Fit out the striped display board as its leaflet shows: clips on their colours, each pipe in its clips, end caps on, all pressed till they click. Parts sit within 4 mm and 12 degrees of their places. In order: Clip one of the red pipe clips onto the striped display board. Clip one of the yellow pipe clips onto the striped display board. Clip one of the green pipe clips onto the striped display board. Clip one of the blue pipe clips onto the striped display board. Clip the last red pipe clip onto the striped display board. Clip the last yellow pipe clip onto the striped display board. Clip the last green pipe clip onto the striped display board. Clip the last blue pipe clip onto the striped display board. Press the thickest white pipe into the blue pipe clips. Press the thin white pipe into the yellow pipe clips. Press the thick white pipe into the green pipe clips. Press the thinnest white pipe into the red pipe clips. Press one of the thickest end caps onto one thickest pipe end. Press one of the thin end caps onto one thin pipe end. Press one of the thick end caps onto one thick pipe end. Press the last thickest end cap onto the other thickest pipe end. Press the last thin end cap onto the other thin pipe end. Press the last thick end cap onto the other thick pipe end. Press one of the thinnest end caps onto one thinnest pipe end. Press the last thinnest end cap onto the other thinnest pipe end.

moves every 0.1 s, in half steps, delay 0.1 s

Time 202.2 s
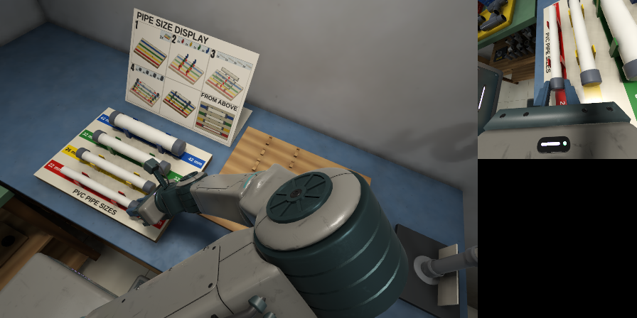C557 R445662313428568511542530586027e522553264

R500500500
hold
hold
hold
R502500499500500500510
hold
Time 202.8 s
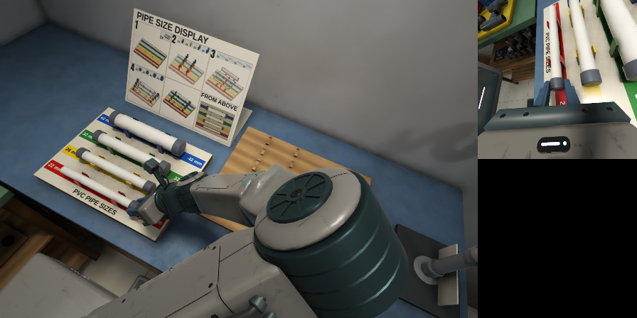C557 R446662313428568511542530586038e522553264

R500498500
R504484505
R512464508500502500500
R536464503502508499500
R559476495504514498500
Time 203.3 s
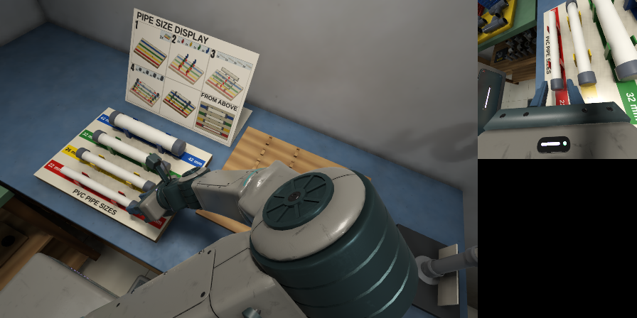C557 R449657314428568514544529585037e521548259

R583490487506522498500
R602500484507528497504
R610504478507530497500
R612504478505530496500
R613504479504530494500
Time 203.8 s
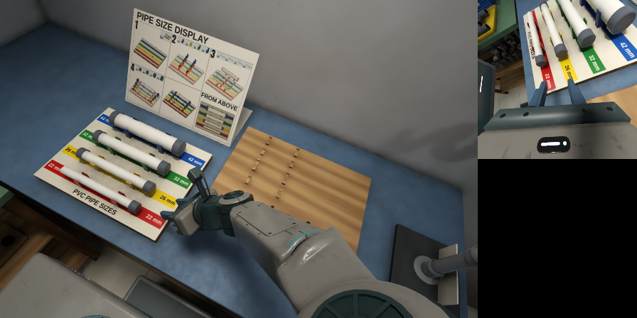C557 R473656311435569532562524575041e524547240

R613504479506532493500
R612506478507532495500e498504432
R615504479504530494500e497504441
R613504479504530494500e497508445
R614504477504532494500
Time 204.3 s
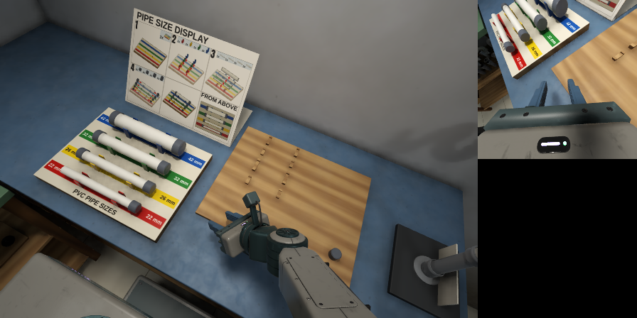C557 R503657305451570552582517555041e524548221

R614506477503532492500
R615504479503530492500
R614504477503530492500
R613504475503532492500
R613504475503532492500
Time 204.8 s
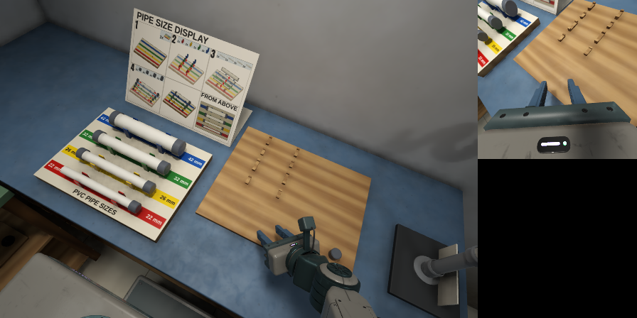C557 R537659298475570566596509526041e524552207

R616504476501530493500
R616504476501530491500
R615504474501532491500
R605504476501530493500
R591504480500524494500
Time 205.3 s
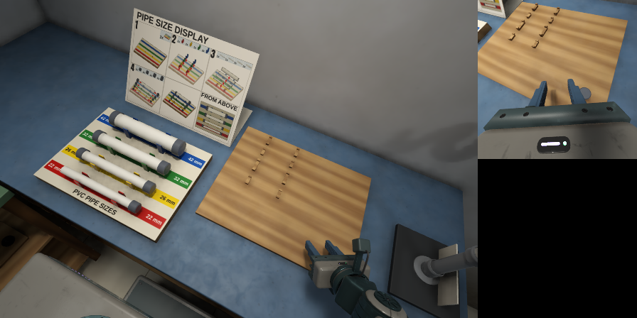C557 R568660292499570571600503499041e525558202

R562512487500516494500
R532522493500510496500
R511518495
R504506498
hold
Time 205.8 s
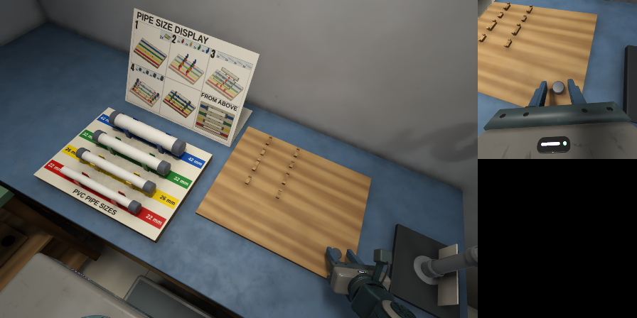C557 R577663290507570571600500490041e527562202

R498500501
hold
hold
R500514504
R501528508
R503532507
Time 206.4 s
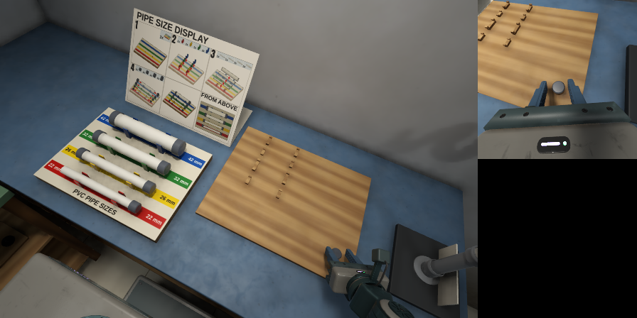C557 R577666291507570571600500490041e529564202

R502524504
R500514500
hold
hold
R500498500500500500460
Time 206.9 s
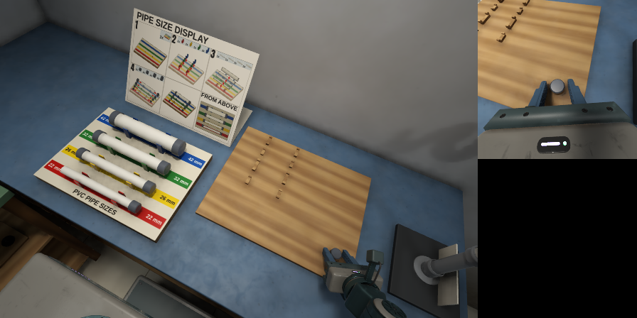C557 R577669291507570571600500490041e530567202

hold
hold
hold
R498496501
R496478502498500501500
R491460504498498501500e485456517
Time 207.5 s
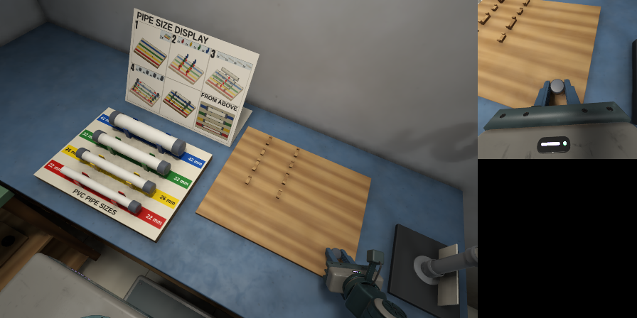C557 R577669291507570571600500490027e530567202

R467460509492494501500e479440528
R437472515486488502500e476434540
R411484521478484500500
R395490528477482501500
R389492529474480500500
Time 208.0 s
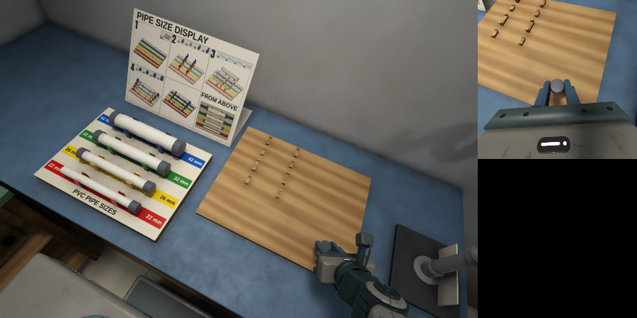C557 R562661295500579562600500500027e523548215

R389492529474480500500
R390492528473480498500
R390492528475480497500
R390490528474480495500
R392490527474480495500
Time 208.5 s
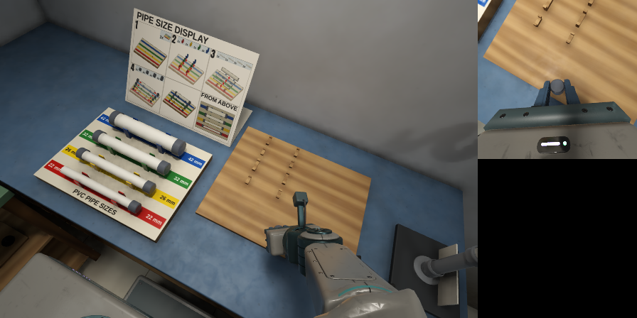C557 R532659302493591541598500518027e509531239

R392490527474480495500
R392490527474480494500
R394490527475480493500
R396490526477480492500
R399490527476480490500
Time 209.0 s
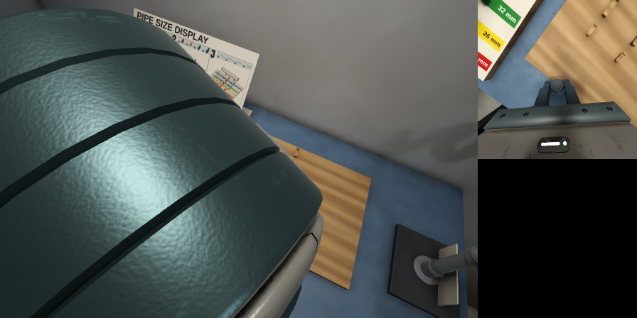C557 R506657308493598520594500534027e490522259

R399490527476480490500
R395490528478480488500
R395488528478482488500
R393488529478480488500
R393488529478480488500
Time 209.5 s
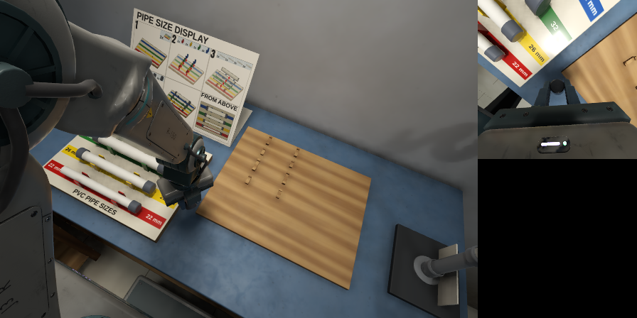C557 R479654315501600498586500550027e464519274

R395488528479480487500
R395488528481480484500
R395488528481480484500
R397488529481480484500e429524538
R397488529482480483500
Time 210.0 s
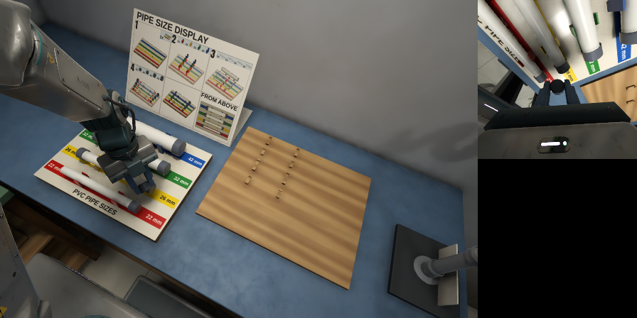C557 R448650323519596479574500567027e441523285

R396486530482480482500
R397486529483482481500
R397486529483482481500
R397486529483480481500
R398486531485480480500
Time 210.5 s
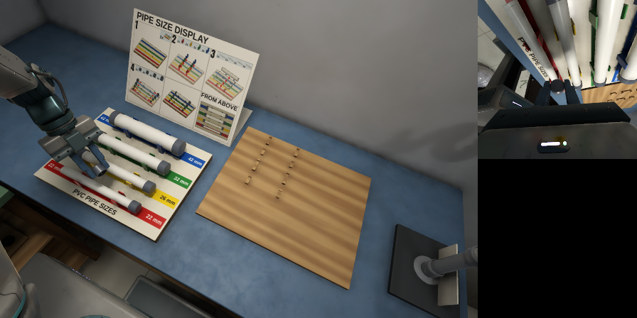C557 R423647330537588470562500578027e427532293

R398488531487480479500
R400490531487480479500
R410508529488482481500
R426534524491486482500
R452566515495490489500
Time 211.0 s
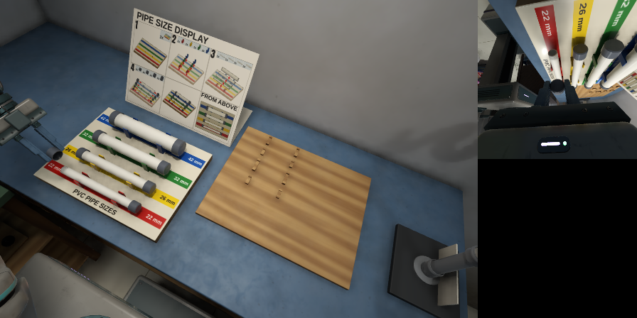C557 R394646339560574469546500589027e403555303

R480586508498494494500
R497578503
R501556502
R500530500
hold
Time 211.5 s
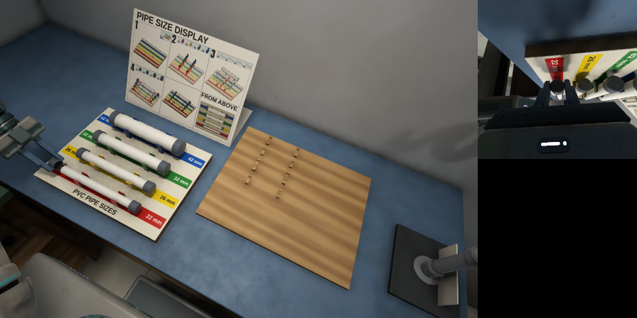C557 R389664341564570469543500590027e397568307

hold
hold
R510498494
R518498491501500502500
R516498491
